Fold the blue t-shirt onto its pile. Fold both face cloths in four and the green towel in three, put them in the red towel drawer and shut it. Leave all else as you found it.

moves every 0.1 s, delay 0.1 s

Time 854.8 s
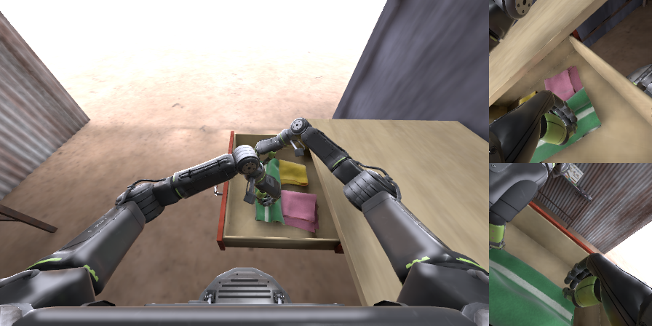C549 R519638368483599500401483502003t515538624i521558625m504555625r487556622l472558609e576589302 L515638321479598500402479502000t516458622i521446625m504445625r487444622l472442609e433598299 E500549

R498508499500500502500t500504499i500498500m500499500 L498507500500500501500t501490496i499506498m500502499
R498508499t500507498i500497499m500499499 L497508500500500502500t500504501i500499500m500499500
R498508498501500501500t500499500i500499500m500501500 L498508499500501502500t500506503i500498501m500499501
R498508498 L499508499
R498508498500500501500 L499507500500500501500
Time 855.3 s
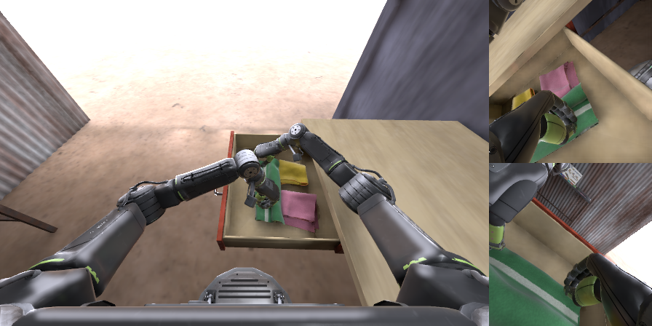C549 R518642368481598501402481501000t515541623i521555625m504555625r487556622l472558609e575591301 L514642321476597500403476502001t515461624i521445625m504445625r487444622l472442609e434599298 E500549

R498507499 L499506500500500502500
R499505499500500501500 L499505499
R499503499 L499504499
R499502499 L499503499
hold
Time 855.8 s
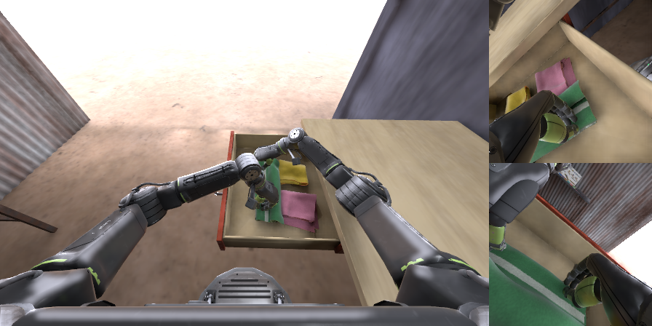C549 R517646368479598500402479502001t515539624i521555625m504555625r487556622l472558609e573592301 L514646321475597500403475502002t515462625i521444626m504445625r487444622l472442609e434600297 E500549

R499499499
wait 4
R500499499
hold
hold
R500499499 L499500499
R500501499 L499501499
R499502499 L499502499
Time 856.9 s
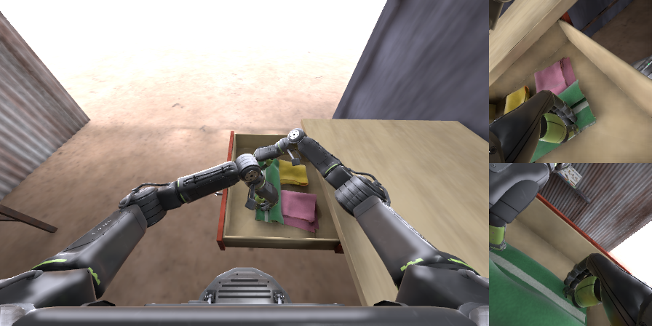C549 R517647368479598500402479502001t515539624i521555625m504555625r487556622l472558609e572593301 L514646321475597500403475502002t515462625i521444626m504445625r487444622l472442609e434600297 E500549

R498503499 L498502500
R499503499 L498502500
R499502499 L499502499i500500499
R499503499t500499501 L499502499
R499503499 L499502499500499501500
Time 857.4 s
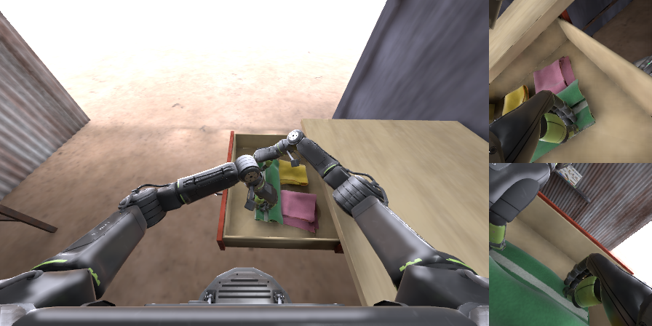C549 R517648368479598500402479502001t515539624i521555625m504555625r487556622l472558609e571593301 L514647321475597500403475502002t515462625i521445625m504445625r487444622l472442609e434601297 E500549

R499503499
R499504499t499498501 Lm500499500
L498501499i500500501
hold
R499503498
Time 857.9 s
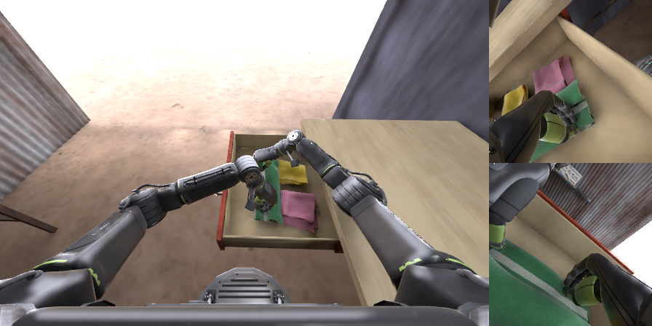C549 R517649368479598500402479502000t516540624i521555625m504555625r487556622l472558609e571593302 L513648322474597500403474501002t515462625i521445625m504445625r487444622l472442609e434601297 E500549

Rt499496500 Lm500498501
Li500499500
Rt499496501
Rt498496501
R499502499t498495501 L498502499m500498502
R498503499 L497502500i500499501
R497503499500500501500t498495501 L496501500500501501500
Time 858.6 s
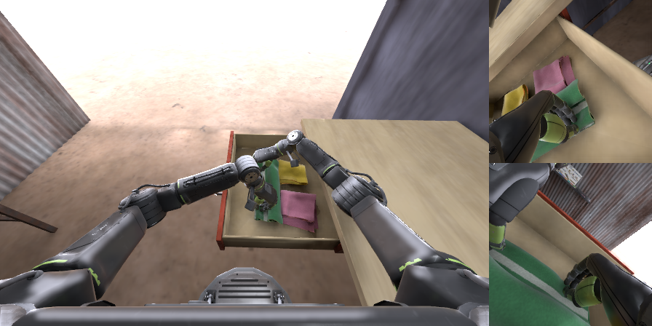C549 R516649368479598500402479502002t515538624i521555625m504555625r487556622l472558609e570593302 L513648322474597500403474501002t515462625i521445625m504445625r487444622l472442609e434601297 E500549

R496503499 L495502499i500499500m500498501
R495503499500500502500t500501500i500499500m500499500r500495500l500494500 L494502499500500502500
R494503499t500506498i500497499m500498499 L492502500i500498500
R493502499500500502500t500507498i500496499 L492501500500500502500
R493502498500500502500r500498500 L492501499500500502500
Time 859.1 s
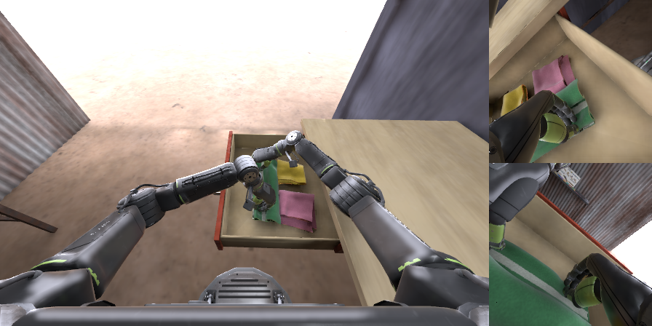C549 R514649368477597501403477502000t515541623i521554625m504554625r487552622l472553609e569593302 L511648322473596500404473502002t515462625i521444625m504445626r487444622l472442609e432600297 E500549

R493501498500500502500 L491501499500500502500
R493501498500500502500t500502500i500498499r500499500 L491501499500500502500
R492501498500500502500t500501500 L492501500500500502500
R492501498500500502500t501500500i500499499r500499500 L492501500500500503500i501500500
R493502499500500502500t500499500 L492501499m500499500
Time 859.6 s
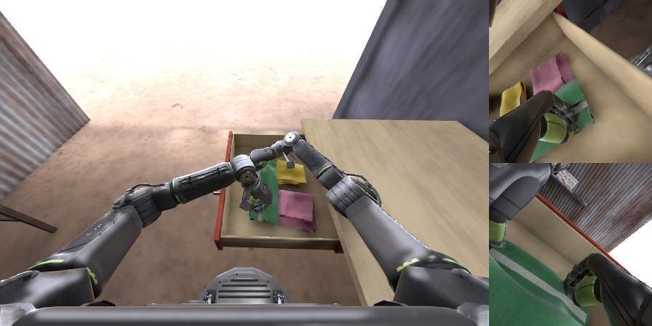C549 R511649368473596501404473502000t515543623i521553624m504554624r487550622l472552609e567594302 L508647322470595501405470502003t515462625i521444625m504444626r487444622l472442609e431600297 E500549

R493502499500500502500t500498500i500500501 L492500499500500502500
R493501498500500502500t500499500 L492501500500500502500
R493502498500500502500t500501500i500499500 L492501500500500502500
R492502498500500502500 L492500499500500502500i499500500
R492501498500500502500t500500501 L492500499500500502500i499500501
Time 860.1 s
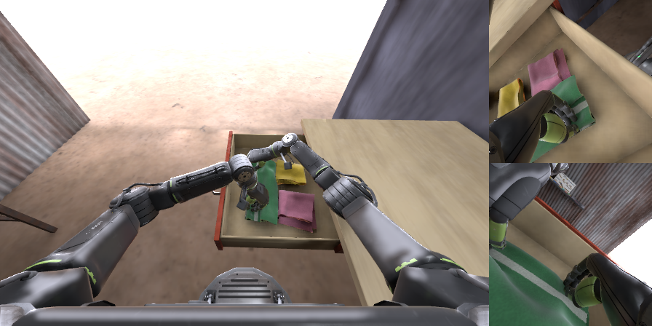C549 R507649368469595501405469502000t515543623i521553625m504554624r487550622l472552609e565595302 L504647322467594501406467502003t515462625i522444625m504444625r487444622l472442609e429599297 E500549

R493501498500500502500m500500501 L492501500500500502500
R493502499500500502500t500498501l500499500 L492501500500500502500m499499500
R493502499r500499500 L492500499
R493501498500500502500 L493500499500500502500i500499500m500500501
R493501498 L493500500m500500501
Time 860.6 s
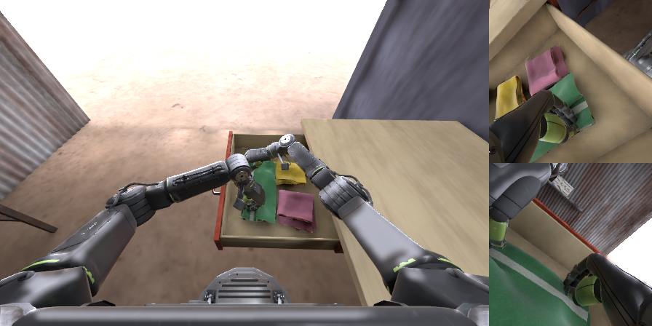C549 R504649368465594501406465502000t515542623i521554625m504554625r487549622l472551609e563595302 L500647322464593501407464502002t515462625i521445626m503444625r487444622l472442609e427598297 E500549

R493502498500500502500t500498501 L493500500500500502500
R493501499500500502500 L492500500500500502500
R493501499500500502500 L492500500501500502500i501499499
R493501498r500499500l500499500 L493500500
R494502498500500501500 L494500499500500502500
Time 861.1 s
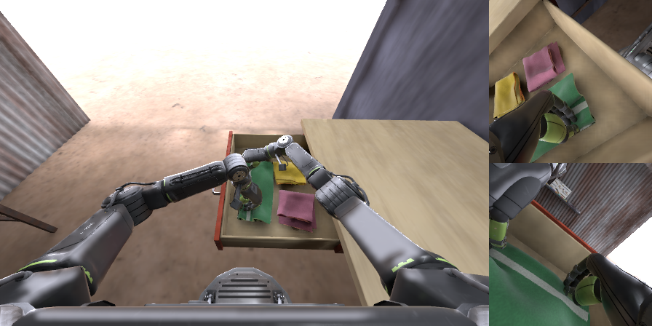C549 R501649369463593501407463502000t515542624i521554625m504554625r487549622l472551609e560595302 L497647322461592501408461502002t515462625i521445625m504444626r487444622l472442609e425598297 E500549

R495502498500500502500 L495500499m501500500
L496500500i500499501
R498502498 L497500500
hold
hold
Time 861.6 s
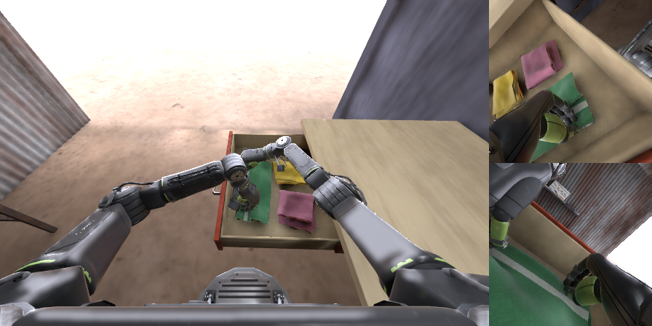C549 R499649369461592501408461502000t514542624i521554625m504554625r487548622l472550609e559595302 L495647322460592501408460502002t515462625i521444625m504445626r487444622l472442609e424598297 E500549

hold
R499498498 L499497499i499500501
R500495498 L500494499m499500500
R501493498m500499500 L501492500
R501492498 L501491499
R501491499 L502491499i500500499
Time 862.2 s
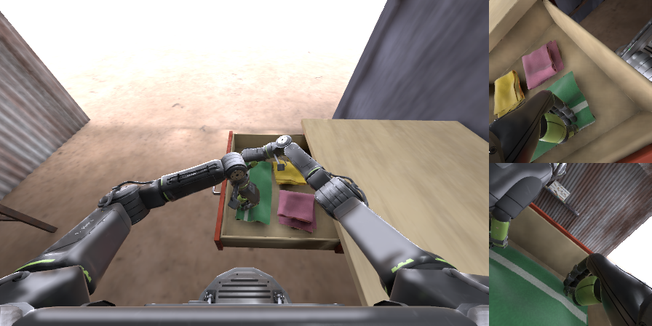C549 R499646368461592501408461502000t514541624i521553625m504553625r487548622l472550609e561595301 L495644322460591501409460502003t515462625i520444626m504445626r487444622l472442609e425596297 E500549

R501491499t501498500i500502500m500502500r500507500l500504500 L501492499
R501493499l500507500 L501494499
Rr500506500l501506500
Rt500499500l500504500
Rl500502500
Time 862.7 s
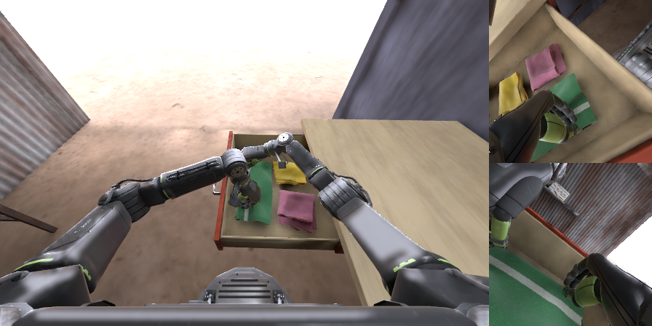C549 R500644368461592501408461502002t515538624i521555625m504555625r487555622l472558609e563595301 L496642322460591501409460502002t515462625i521444625m503445625r487444622l472442609e425596298 E500549

hold
hold
hold
L501499499
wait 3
R500498499t500488500i500513500m500512500r500511499l500510500 Lt500511499i500489500m501489500r500489500l501493500
R501496499500500499500t500476500i500522500m500521500r500524500l499521501 L501497499t500523499i500482500m501482499r500482500l500480500
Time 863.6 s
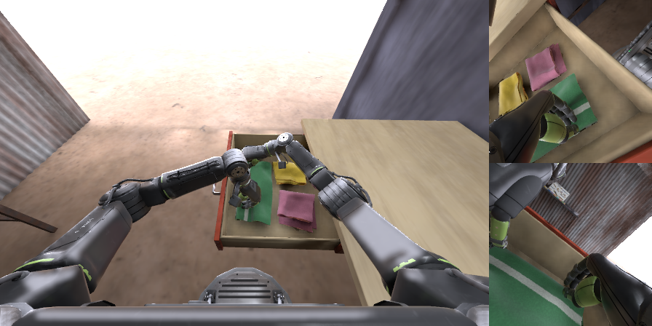C549 R500644368461592501408461502003t515538624i521556625m504555625r487556622l472558609e563595301 L496642321460591501409460502003t515462625i521444625m503444626r487444622l472442609e425596298 E500549

R503494499500500498500t500468500i500528501m500527500r500530500l500528500 L502495499500500499500t500528500i500477501m500477500r500476500l500475500
R503494500500500498500i500523500l500521500 L502494499500500498500t500520500i500480500l500483500
R503492500500500498500m500515500r500512499l502511499 L502494499500500497500m500487500r500487500l501492500
R504491499500500497500 L503493498500500497500l500496500
R504491499500500497500l501503499 L503493498500500497500l500496499
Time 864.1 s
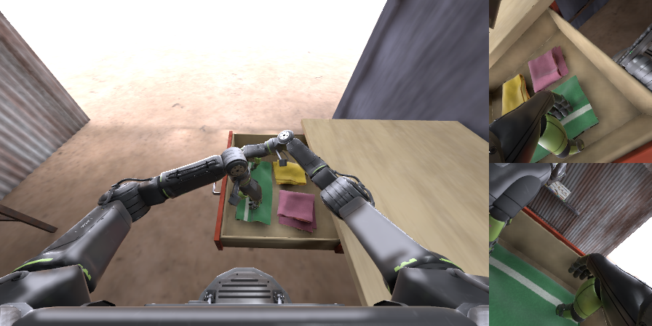C549 R501641368464593501407464502068t515505624i521589625m504587625r487588621l472590609e565594302 L497640321463593501407463502060t515491625i521416625m504417625r487416622l473415610e425596298 E500549

R504491500500500497500 L503492498500500497500
R504491500500500497500 L503492498500500497500
R504491500499500497500 L503493498500500497500
R504490500499500497500 L503493499500500497500
R505490499500500496500 L503492499500500497500
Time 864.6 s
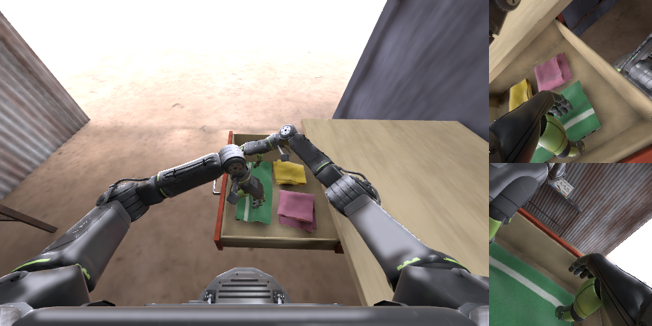C549 R504637369470595500405470502071t515504624i521590625m504590625r487590621l473592608e567592303 L499636321468595501405468502062t515492624i521415625m504414625r487414622l473412609e424595298 E500549

R505492499500500496500 L503493498500500497500
R505492500500499497500 L504494498500500496500
R506493500500500495500 L505495498500500494500
R507495500500500492500 L505495499500500492500
R507495500500500492500 L505495499500499491500
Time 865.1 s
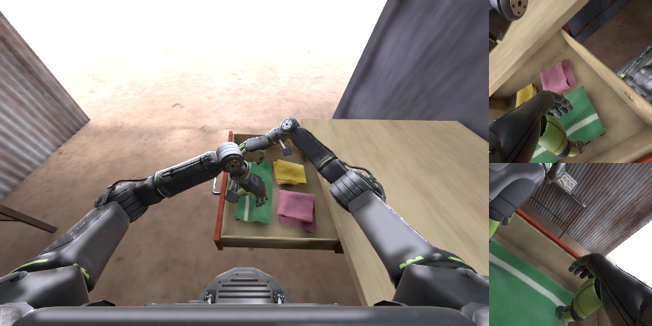C549 R507633369480598500402480502071t515504624i521590625m504590625r487590621l473592608e570589304 L502633320478598501402478502062t515492624i521415625m504414625r487414622l473412609e422596297 E500549

R507495500500500492500 L505496498500499491500
R507496500500500491500 L506496498499500491500
R507496500500500492500 L505497499499500492500
R506496500500500493500 L504497499500500492500
R505497500500500494500 L504497498500500493500
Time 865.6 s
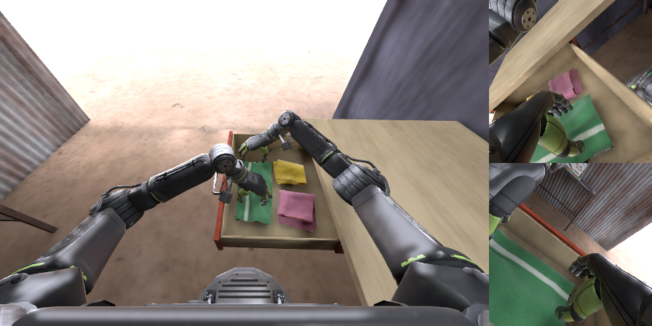C549 R512632370495600500400495502071t515504624i521590625m504590625r487590621l473592608e570585306 L506632320494600500400494502062t515492624i521415625m504414625r487414622l473412609e419600293 E500549

R504497499500500495500 L503497499500500495500
R503498499500500497500 L502498499500500497500
R501498499500500498500 L501499499
hold
hold
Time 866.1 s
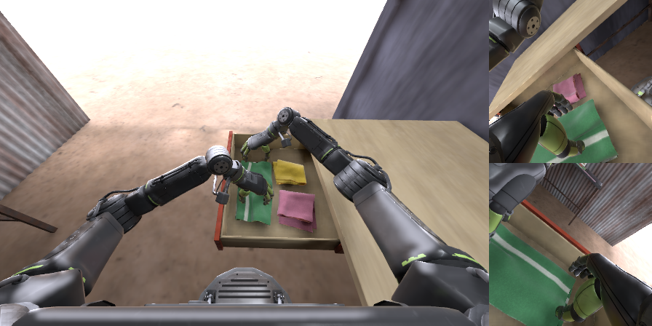C549 R513631370500600500400500502071t515504624i521590625m504590625r487590621l473592608e570583306 L507631320499600500400499502062t515492624i521415625m504414625r487414622l473412609e419601292 E500549

hold
R501497499 L501502499
R501494498500501501500 L501505499501500499500
R502490498500502501500 L501508499
R502487497501503500500e510495500 L500510499
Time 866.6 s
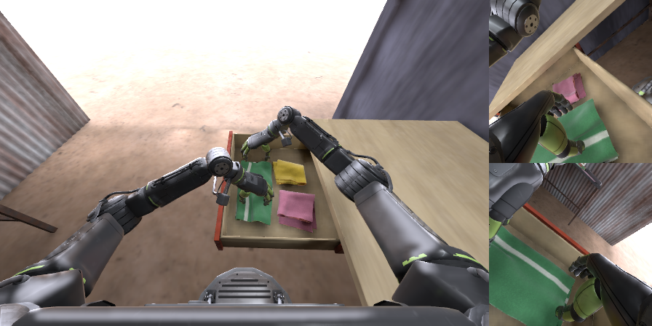C549 R514628369500600500400500504071t515504624i521590625m504590625r487590621l473592608e571583306 L508634320500600501400500502062t515492624i521415625m504414625r487414622l473412609e419602291 E500549

R502484497501503500500 L501512498
R503483497500504500500 L501515499
R504482496500505500500 L501514499
R504482495500507500500 L500512499
R505483495500508500500 L500511499
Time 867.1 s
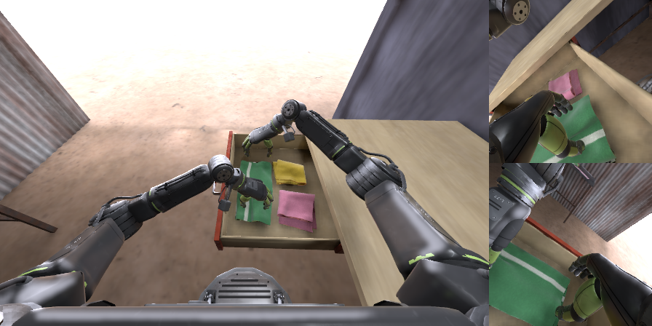C549 R516620368500600500401500513071t515504624i521590625m504590625r487590621l473592608e578581305 L508641319500600501400500502062t515492624i521415625m504414625r487414622l473412609e419604289 E500549

R505483495500508500500 L501510499
R504485496500508500500 L501508499
R503487496500507500500 L500506499
R502490497500505500500 L500505499
R502493498500503500500 L500503499
